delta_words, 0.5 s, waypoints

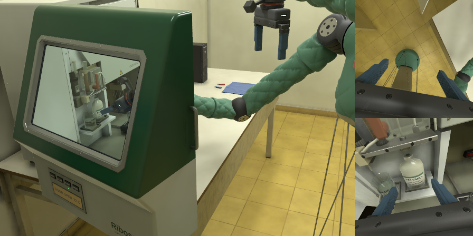R -329 589 1464, -82 44 35, 39 0 92, 76. L 256 253 1025, 0 100 0, -34 0 94, 110. Camera 879, -2 41 91, 100 4 0

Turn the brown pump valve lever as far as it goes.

R right 1 up 109 near 16 tipaway 6 tipleft 14 close 38 L left 1 tipaway 0
